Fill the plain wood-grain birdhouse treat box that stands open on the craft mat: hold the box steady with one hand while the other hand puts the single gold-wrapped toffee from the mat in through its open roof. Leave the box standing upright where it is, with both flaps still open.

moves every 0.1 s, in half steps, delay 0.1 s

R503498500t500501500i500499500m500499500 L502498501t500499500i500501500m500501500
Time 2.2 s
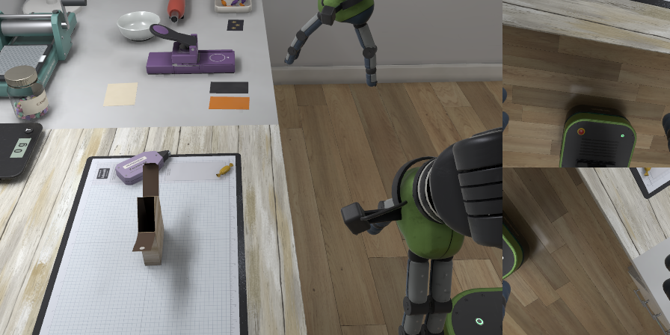C541 R534612448490599496410492542126t500425646i512574647m488574647e609537454 L537612334492599506489493599126t500575645i512426647m488426647e627545333

R497498498495504507500t500509500i500491500m500491500 L495498511499500509500t500491500i500509500m500509500
R489500492488508514500t500512500i500488500m500488500 L484496530497500522500t500488500i500512500m500512500
R478502487478514524500t500511500i500489500m500489500 L469496551494500540500t500489500i500511500m500511500
R469504481470518533500t500510499i500490499m500490499 L457494572493500556500i500502500m500502500
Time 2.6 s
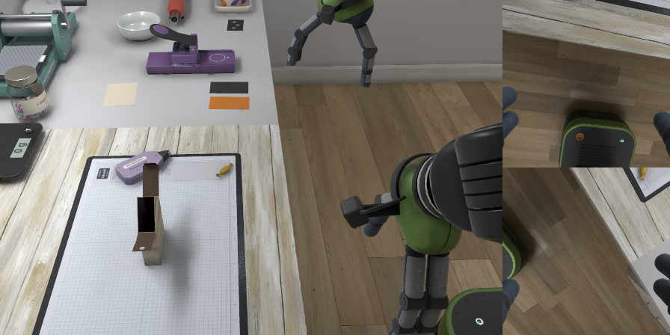C541 R531613446482598490412489547106t500437646i512561647m488561647e610538455 L534612338481598504490493599107t500563646i512438647m488438647e630546334

R463506476464522541500t500511500i500489500m500489500 L447494585490500566500t500491501i500507501m500507501
R458506476462524544500t500511500i500489500m500489500 L443494592489500571500t500497500i500504500m500504500
R457508475461526546500t500512500i500488500m500488500 L442494593490500574500t500497499
R455506471461526546500t500501500i500500499m500500499 L439494594489502575500t500498500
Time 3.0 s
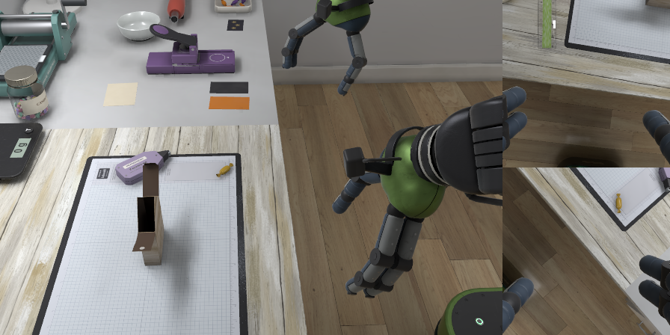C541 R525613443462590477421482558083t500449646i512549647m488549647e617542457 L526612351451587500492495600099t500558646i512442647m488442647e639549339

R455508471461526546500t500509500i500493500m500493500 L439494594490502576500t500483501i500511501m500511501
R456508469461526546500t500503500i500496500m500496500 L439496594490500576500t500499500i500499500m500499500
R456508472462526544500t500504500 L442496589490500574500t500504499i500499499m500499499
R460508474463526542500t500507499i500494500m500494500 L446498584491500569500
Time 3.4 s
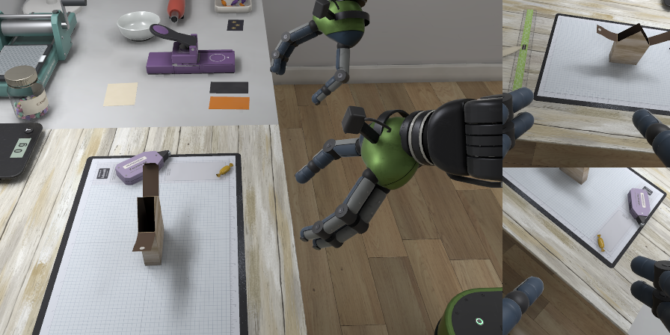C541 R517614438440573467434478572073t500455646i512544647m488544647e622544457 L515610365422562498494497600091t500553646i512445647m488445647e642550343

R466506479469522537500t500501500i500499500m500499500 L453498570490498559500
R474506482474518530500t500510499i500492500m500492500 L462500554491498548500
R482504487482512522500t500498500i500501500m500501500 L475500536494498533500
L486500520496498519500
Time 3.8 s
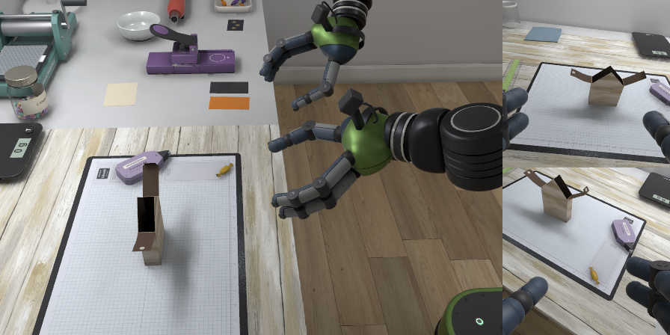C541 R512615435424555465447480582063t500460645i512540647m488540647e623545457 L507610376407537495494500600097t500558645i512443646m488443646e636548347

hold
L499498502499500504500
hold
hold
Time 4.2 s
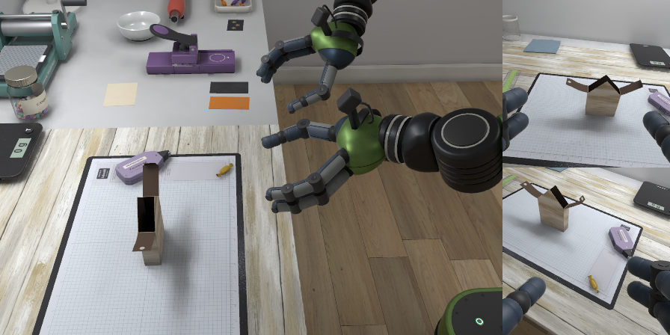C541 R511615434423553465448480583069t500456645i512542647m488542647e623545457 L507610376406534494494500600097t500558645i512443646m488443646e634548347

hold
L503498500
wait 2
R504496498
hold
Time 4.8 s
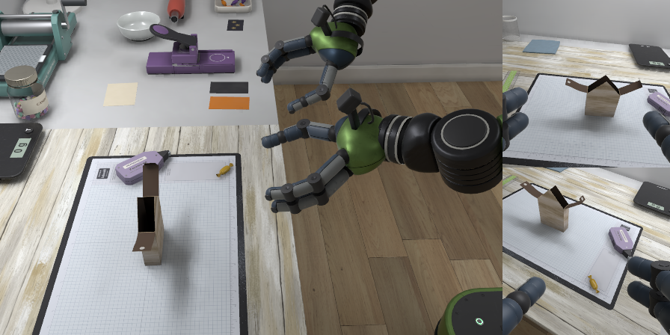C541 R511615434423553465448480583069t500456645i512543647m488543647e623545457 L507610376406534495494500600097t500558645i512443646m488443646e634548347

R504496498
hold
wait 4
Re503508500 Le501508498
R503496500 L501496498
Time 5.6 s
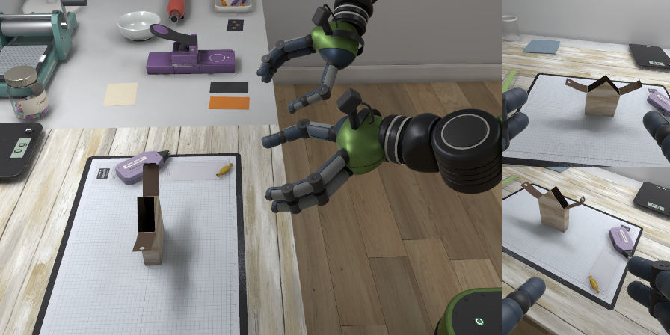C541 R511615434423553465448480583069t500456645i512543647m488543647e623545457 L507610376406534495494500600097t500558645i512443646m488443646e634548347

Re508522499 Le508520499
Re508524499 Le511524498
Re510530500 Le514530498
Re511532498 Le514532498
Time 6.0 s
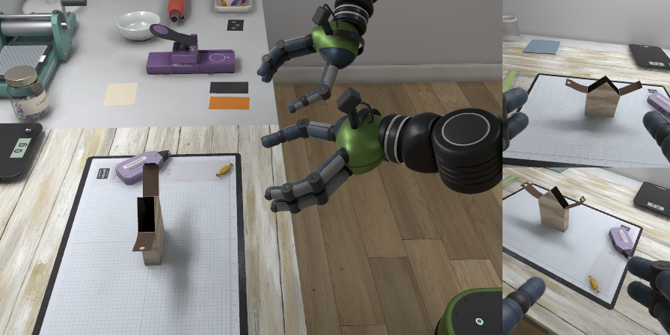C541 R512615434423553465448480583069t500456645i512543647m488543647e625549457 L507610376406534495494500600097t500558645i512443646m488443646e636551347

Re511534498 Le514536498
Re511538498 L503496500e514538498
Re511542498 Le515542496
Re511546498 Le517546497
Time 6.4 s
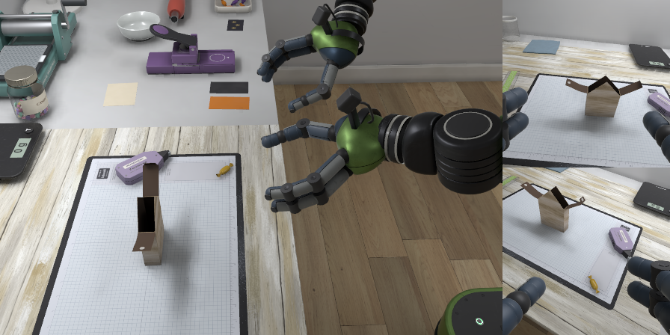C541 R512615434423553465448480583069t500456645i512543647m488543647e627554457 L507610376406534495494500600097t500558645i512443646m488443646e639557346

Re511548498 Le517548497
Re511552498 Le514552498
Re511554498 Le514554498
Re510556500 Le514556498
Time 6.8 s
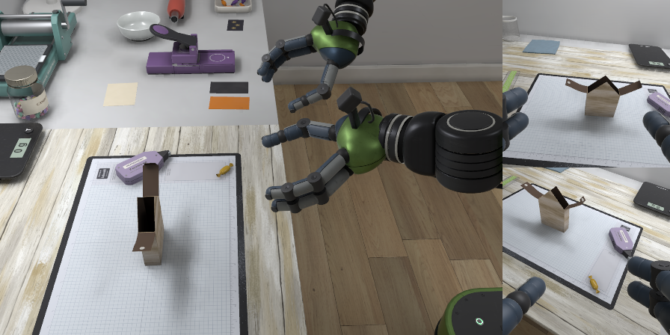C541 R511615434423553465448480583069t500456645i512543647m488543647e629562456 L507609376406534495494500600097t500558645i512443646m488443646e642565346

Re508558499 Le511558498
Re507560500 Le511560498
Re506562499 Le508562499
Re503562500 Le508562499
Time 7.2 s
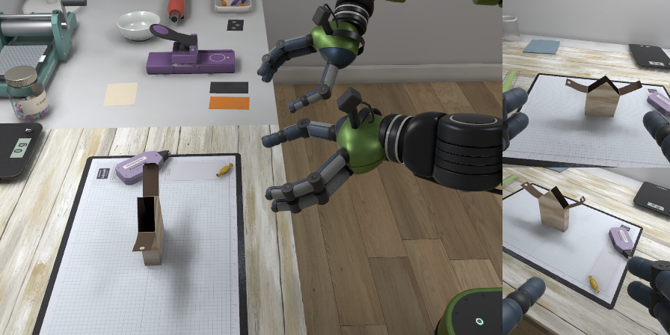C541 R512615434423553465448480583069t500456645i512543647m488543647e631571456 L507609376406534495494500600097t500558645i512443646m488443646e644574346

Re503560500 Le506562499
Re500560500 Le506560499
Re500560500 Le503560500
Re497560500 Le500560500
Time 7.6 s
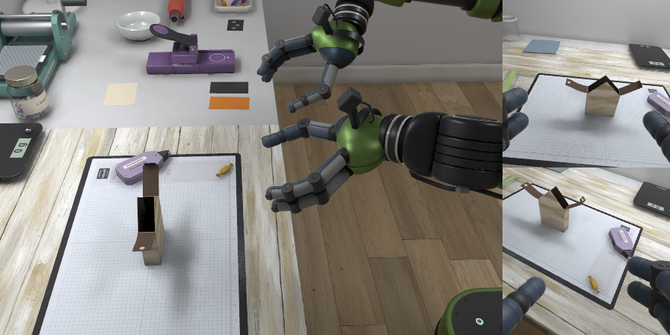C541 R512615434423553465448480583069t500456645i512543647m488543647e631581456 L507609376406534495494500600097t500558645i512443646m488443646e645583345

Re497560500 Le500560500
Re494558501 Le497560500
Re493558500 Le497558500
Re492556501 Le494558501
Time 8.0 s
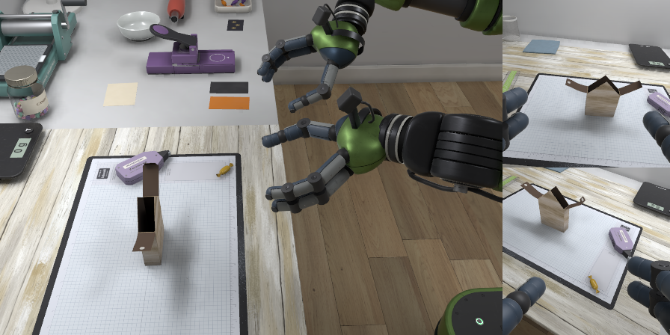C541 R512615434423553465448480583069t500456645i512543647m488543647e631590456 L507609376406534495494500600097t500558645i512443646m488443646e645593345

Re490556500 Le494558501
Re489556502 Le492558501
Re487556501 Le490558503
Re486556502 Le489558502
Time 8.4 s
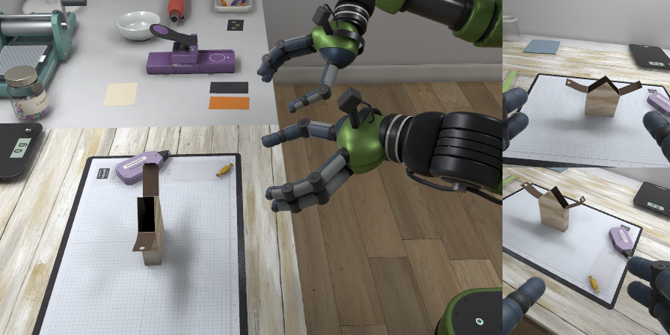C541 R512615434423553465448480583069t500456645i512543647m488543647e629598456 L507609376406534495494500600097t500558645i512443646m488443646e645601345

Re486556502 Le488558504
Re484554501 Le486558502
Re483554503 Le486556502
Re482552502 Le483556503
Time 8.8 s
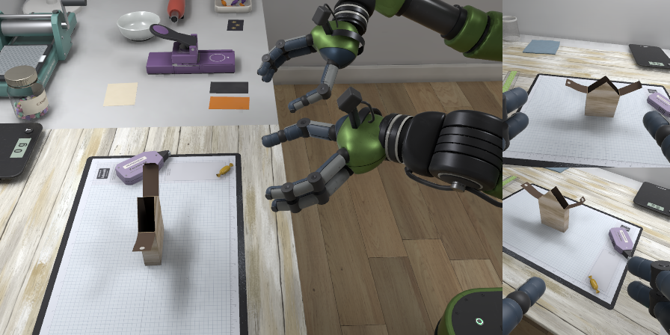C541 R512615434423553465448480583069t500456645i512543647m488543647e627607457 L507609376406534495494500600097t500558645i512443646m488443646e643610346

Re480552503 Le483554503
Re479550502 Le480554503
Re479550502 L503500500e480554503
Re478550504 Le478554504
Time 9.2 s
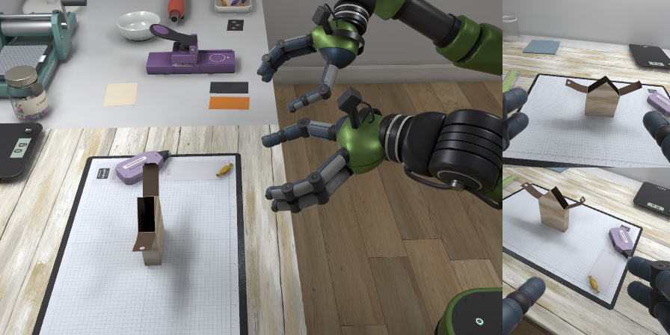C541 R512615434423553465448480583069t500456645i512543647m488543647e625615457 L507610376406534495494500600097t500558645i512443646m488443646e641619346

Re478548504 Le478552504
Re479542502 Le478546504
Re482536502 Le480538503
Re483530503 Le483534503
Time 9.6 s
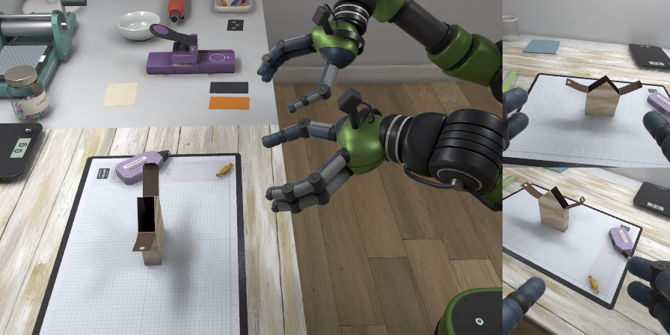C541 R512615434423553465448480583069t500456645i512543647m488543647e621621457 L507609376406534495494500600097t500558645i512443646m488443646e638626347

Re484528501 Le483530503
Re486524502 Le483526503
Re489522502 Le486522502
R500500500e489518502 Le489520502
